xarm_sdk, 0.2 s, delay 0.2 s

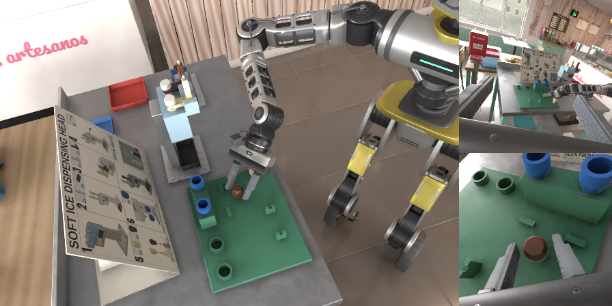R 554 -255 38, 73 6 -68, 8 -100 0, 46. L 348 337 395, 59 -80 -7, -80 -60 8, 110. Camera 895 131 833, -41 -48 -78, -66 75 -11
right.set_servo_cartesian([554.1, -254.7, 38.1, 179.8, -46.9, 4.6])
right.set_gripper_position(357)
left.set_servo_cartesian([348.4, 337.4, 394.8, 130.3, -84.1, -3.7])
left.set_gripper_position(850)

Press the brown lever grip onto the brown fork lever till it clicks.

right.set_servo_cartesian([553.8, -254.7, 38.0, 179.8, -47.0, 4.6])
right.set_gripper_position(0)
left.set_servo_cartesian([348.4, 337.5, 394.8, 130.2, -84.1, -3.5])
